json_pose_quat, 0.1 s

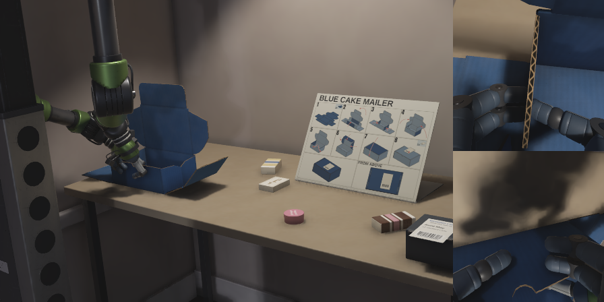R 337 52 833, 31 40 -86, -14 92 38, 34, tips 0 -26 129, 12 25 130, -12 24 131. L 467 155 800, 56 4 -83, 2 -100 -3, 0, tips 0 6 125, 12 -7 130, -12 -8 130. Base. Camera -941 -1448 1423, 74 62 -26, 62 -78 -7
{"right": {"position": [0.337, 0.052, 0.833], "rotation": [0.168, -0.037, 0.964, 0.202], "gripper": 0.034, "thumb": [0.000, -0.026, 0.129], "index": [0.012, 0.025, 0.130], "middle": [-0.012, 0.024, 0.131]}, "left": {"position": [0.467, 0.155, 0.800], "rotation": [0.020, -0.955, -0.006, -0.295], "gripper": 0.000, "thumb": [0.000, 0.006, 0.125], "index": [0.012, -0.007, 0.130], "middle": [-0.012, -0.008, 0.130]}, "base": [0.000, 0.000, 0.000]}

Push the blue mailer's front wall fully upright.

{"right": {"position": [0.339, 0.053, 0.834], "rotation": [0.169, -0.036, 0.964, 0.202], "gripper": 0.035, "thumb": [0.000, -0.027, 0.129], "middle": [-0.012, 0.025, 0.131]}, "left": {"position": [0.463, 0.155, 0.793], "rotation": [0.035, -0.926, -0.015, -0.375], "thumb": [0.000, -0.008, 0.115], "index": [0.012, 0.007, 0.122], "middle": [-0.012, 0.008, 0.121]}}
